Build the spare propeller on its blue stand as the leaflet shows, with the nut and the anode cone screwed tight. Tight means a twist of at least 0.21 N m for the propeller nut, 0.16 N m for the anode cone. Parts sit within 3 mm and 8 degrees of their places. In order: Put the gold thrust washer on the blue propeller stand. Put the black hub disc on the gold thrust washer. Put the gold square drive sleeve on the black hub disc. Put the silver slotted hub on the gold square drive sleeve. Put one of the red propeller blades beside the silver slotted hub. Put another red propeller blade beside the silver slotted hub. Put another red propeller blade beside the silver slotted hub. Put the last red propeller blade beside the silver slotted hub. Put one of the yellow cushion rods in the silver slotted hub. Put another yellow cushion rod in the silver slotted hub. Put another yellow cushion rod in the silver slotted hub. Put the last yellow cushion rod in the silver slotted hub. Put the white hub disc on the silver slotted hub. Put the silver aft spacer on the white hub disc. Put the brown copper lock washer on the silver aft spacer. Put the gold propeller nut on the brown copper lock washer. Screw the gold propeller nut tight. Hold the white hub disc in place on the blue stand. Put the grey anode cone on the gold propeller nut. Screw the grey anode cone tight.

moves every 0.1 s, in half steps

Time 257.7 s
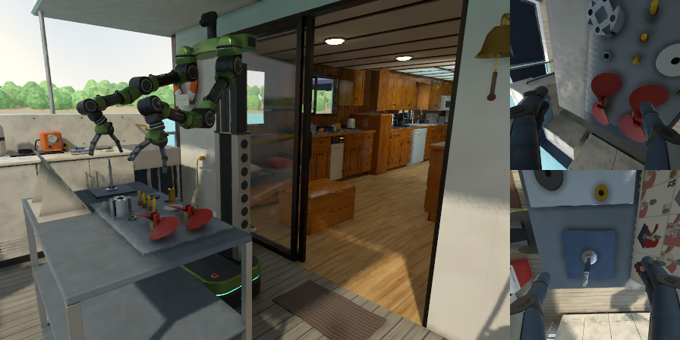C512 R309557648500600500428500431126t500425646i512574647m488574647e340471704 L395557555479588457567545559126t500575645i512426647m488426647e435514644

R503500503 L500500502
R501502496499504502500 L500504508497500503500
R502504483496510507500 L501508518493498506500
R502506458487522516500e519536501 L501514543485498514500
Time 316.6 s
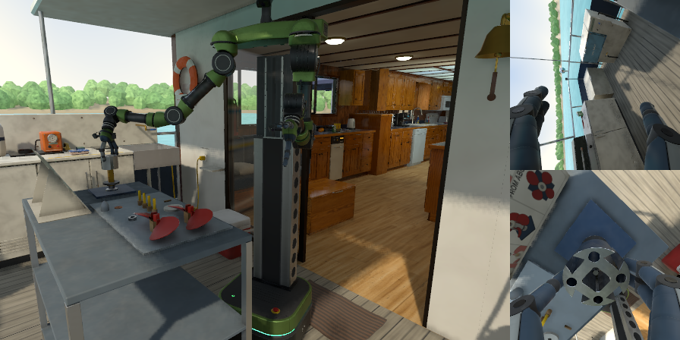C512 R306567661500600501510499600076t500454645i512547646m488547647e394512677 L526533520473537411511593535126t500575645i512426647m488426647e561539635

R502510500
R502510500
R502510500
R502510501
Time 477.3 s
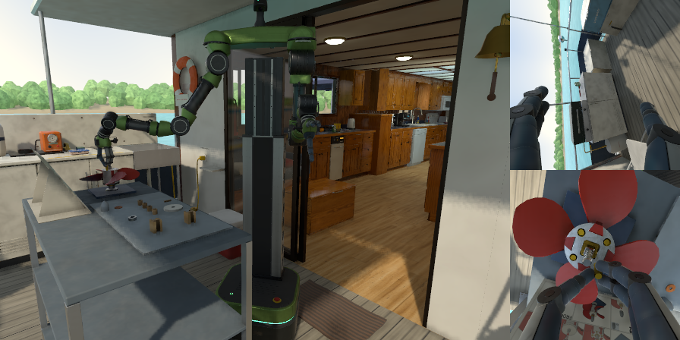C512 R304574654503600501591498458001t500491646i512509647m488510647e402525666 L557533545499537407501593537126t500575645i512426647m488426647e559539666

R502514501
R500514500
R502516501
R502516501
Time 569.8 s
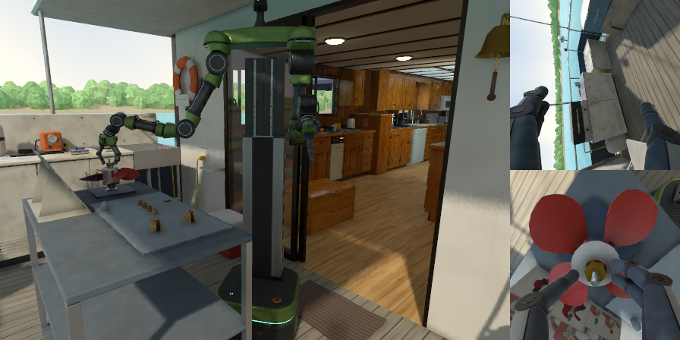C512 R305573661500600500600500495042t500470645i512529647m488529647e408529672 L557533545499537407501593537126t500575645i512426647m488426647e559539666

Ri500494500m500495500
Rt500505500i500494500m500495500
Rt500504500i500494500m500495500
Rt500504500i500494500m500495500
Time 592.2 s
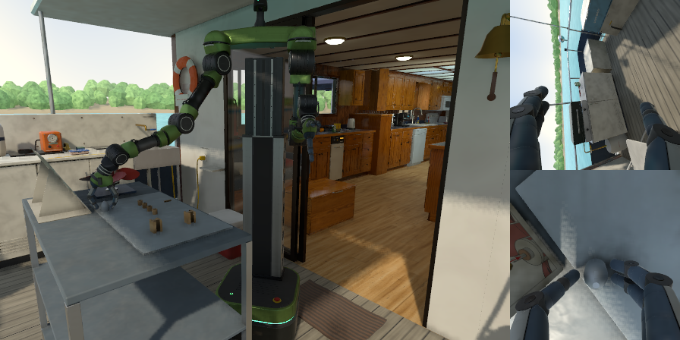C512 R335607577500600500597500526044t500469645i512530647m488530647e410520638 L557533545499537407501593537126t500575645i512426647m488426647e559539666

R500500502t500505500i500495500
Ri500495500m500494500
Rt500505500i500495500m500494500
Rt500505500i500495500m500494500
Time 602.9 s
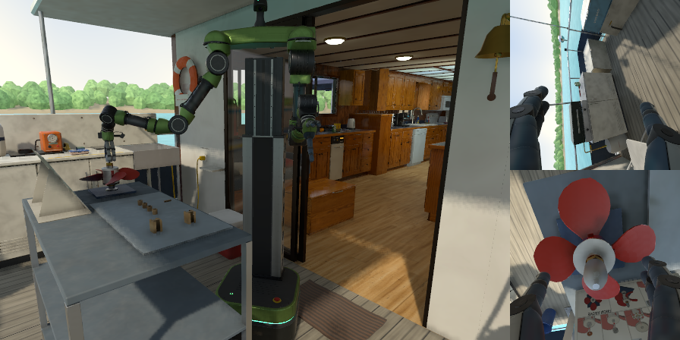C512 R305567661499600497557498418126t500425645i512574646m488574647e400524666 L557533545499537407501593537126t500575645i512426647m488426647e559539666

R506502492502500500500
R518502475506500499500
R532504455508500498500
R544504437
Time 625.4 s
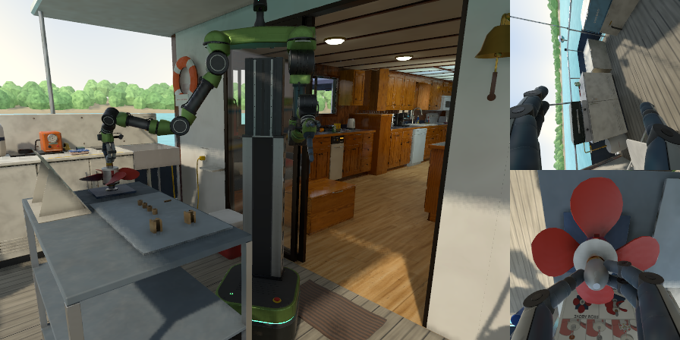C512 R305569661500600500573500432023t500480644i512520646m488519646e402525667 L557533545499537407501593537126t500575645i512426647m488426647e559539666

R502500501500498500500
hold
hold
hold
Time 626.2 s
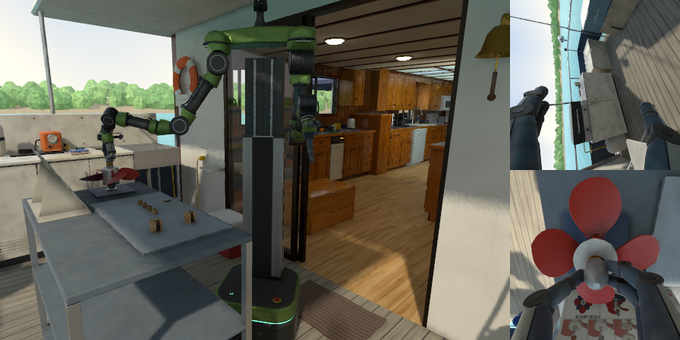C512 R305569661500600500572500431023t500480644i512520646m488519646e401525667 L557533545499537407501593537126t500575645i512426647m488426647e559539666

R502500501500526502500
R504500501500528502500
R502500501500494500500
hold
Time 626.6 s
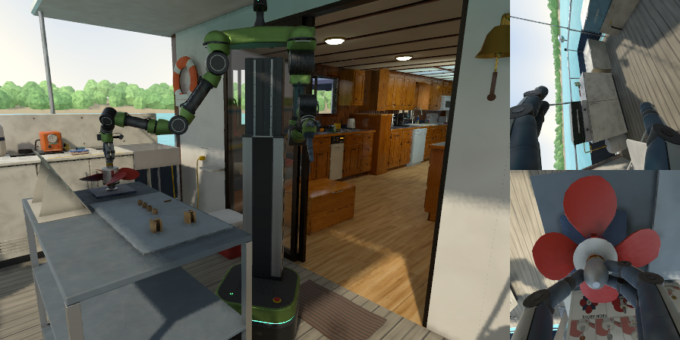C512 R305569661500600500565500424023t500480644i512520646m488519646e400524666 L557533545499537407501593537126t500575645i512426647m488426647e559539666

hold
Ri500478491
R503500503500500500500
Rt500513495i500488496m500490497
Rt500499500i500499500m500499500
Rt500498500i500501500m500501500
Rt500498500i500503500m500503500
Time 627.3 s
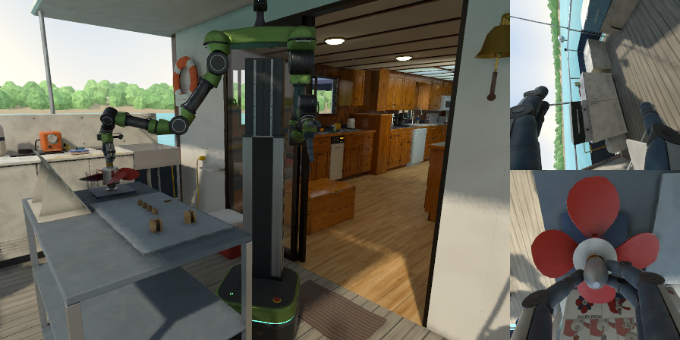C512 R305569661501600500570499428026t500478644i512522646m488519646e401524667 L557533545499537407501593537126t500575645i512426647m488426647e559539666

Rt500497500i500504500m500504500
Rt500492500i500508500m500510500
Rt500483501i500514500m500518500
Rt500487501m500515500
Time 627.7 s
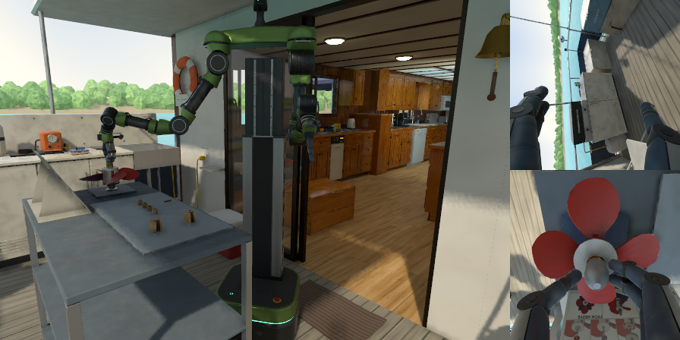C512 R305569661501600500570499428042t500470645i512529647m488529646e401524667 L557533545499537407501593537126t500575645i512426647m488426647e559539666

Ri500509500m500509500
Rt500497500
hold
hold
R502494500
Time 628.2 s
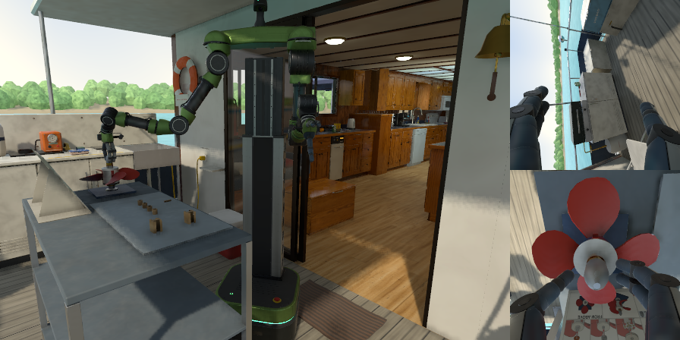C512 R305569661501600500570499428060t500461645i512538646m488537646e401524667 L557533545499537407501593537126t500575645i512426647m488426647e559539666

R502482500
R502458500
R504430501
R515406502
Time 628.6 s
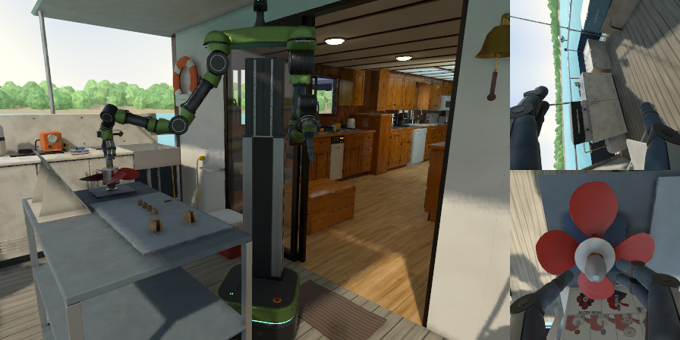C512 R305563661500600500570500428060t500461645i512538646m488537646e400524666 L557533545499537407501593537126t500575645i512426647m488426647e559539666

R532392504
R557402506
R583424510
R596452511
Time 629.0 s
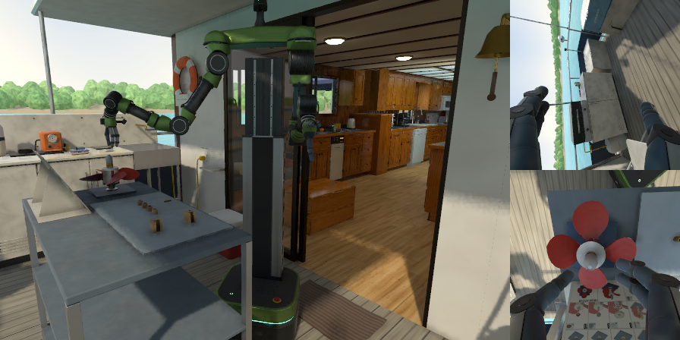C512 R312547662500600500570500428060t500461645i512538646m488537646e402525667 L557533545499537407501593537126t500575645i512426647m488426647e559539666

R594476511
R576490507
R555498507
R534502504
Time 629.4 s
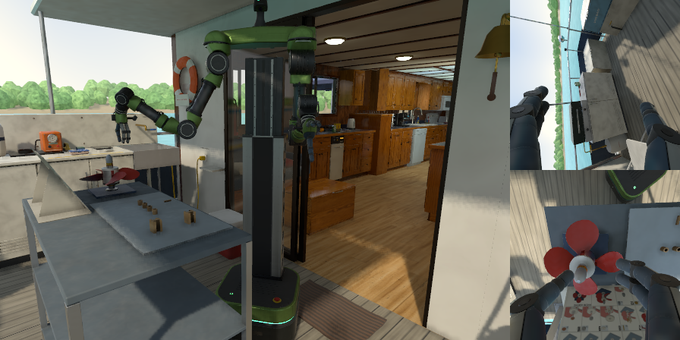C512 R324543663500600500570500428060t500461645i512538646m488537646e411530668 L557533545499537407501593537126t500575645i512426647m488426647e559539666

hold
hold
hold
hold
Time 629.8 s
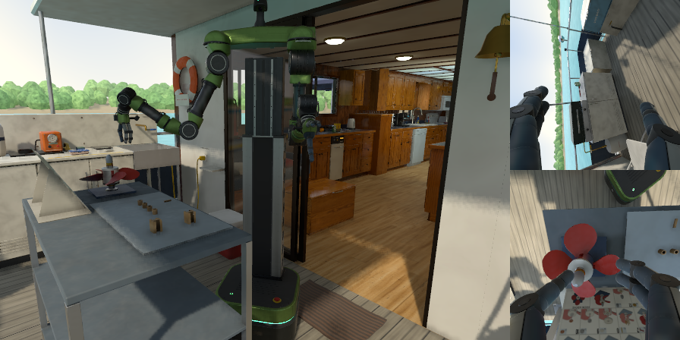C512 R327544663500600500570499428060t500461645i512538646m488537646e412531668 L557533545499537407501593537126t500575645i512426647m488426647e559539666

hold
hold
hold
hold
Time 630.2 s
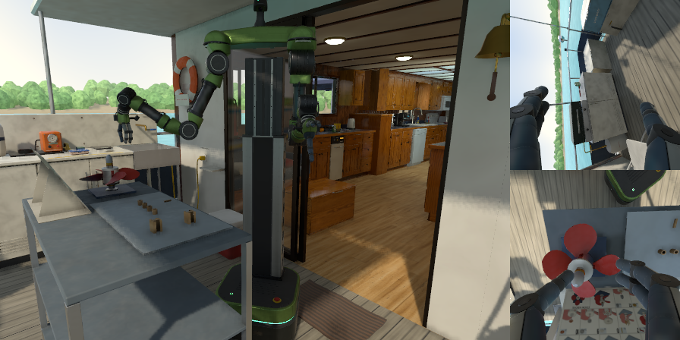C512 R327544663501600500570499428060t500461645i512538646m488537646e412531668 L557533545499537407501593537126t500575645i512426647m488426647e559539666

hold
hold
hold
hold
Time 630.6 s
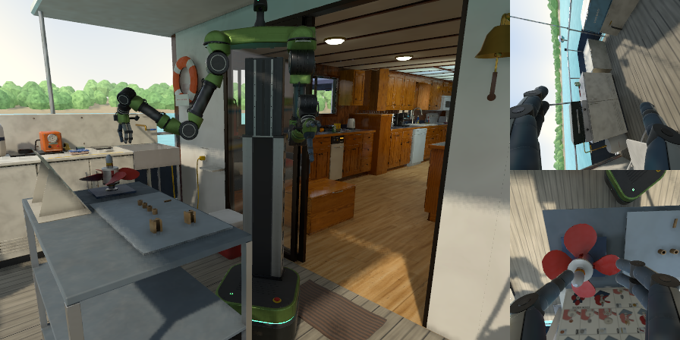C512 R327544663501600500570499428060t500461645i512538646m488537646e412531668 L557533545499537407501593537126t500575645i512426647m488426647e559539666

done
